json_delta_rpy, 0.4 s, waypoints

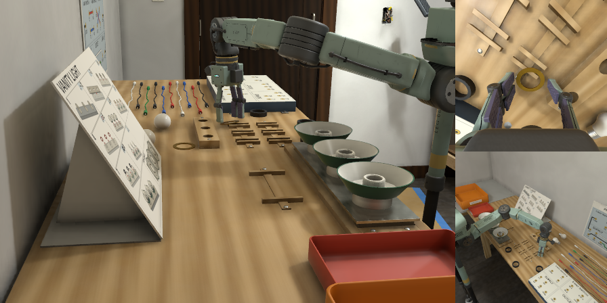R 647 -396 882, -4 3 -100, 86 51 -2, 63. Base. Camera 1029 1040 1253, -24 -92 -31, -97 25 1

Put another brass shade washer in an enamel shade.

{"arm": {"position": {"x": -1.7, "y": 0.7, "z": -13.2}, "rotation": {"roll": -1.8, "pitch": -0.6, "yaw": 0.2}}, "base": {"forward": 0.2, "left": 0.1, "turn_left": 0.0}}
